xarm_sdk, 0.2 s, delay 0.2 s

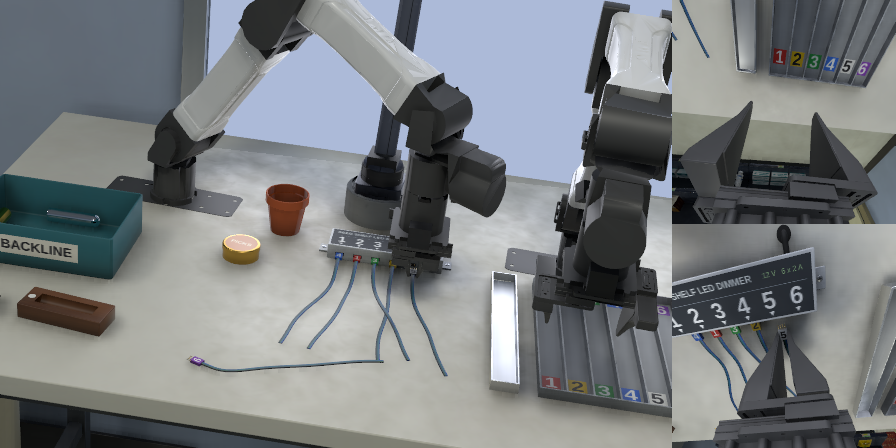R 176 81 19, -4 -1 -100, -9 100 -1, 9. L 399 293 120, -2 0 -100, -1 100 1, 75. Camera 1498 188 750, -88 -15 -46, -21 97 10
right.set_servo_cartesian([175.5, 81.0, 19.2, -179.7, -2.0, -175.1])
right.set_gripper_position(99)
left.set_servo_cartesian([398.7, 293.0, 119.9, 179.7, -1.3, -179.2])
left.set_gripper_position(850)

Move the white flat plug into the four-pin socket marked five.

right.set_servo_cartesian([169.7, 73.7, 17.2, -179.7, -3.1, -175.0])
right.set_gripper_position(0)
left.set_servo_cartesian([398.7, 292.8, 119.8, 179.7, -1.3, -179.3])
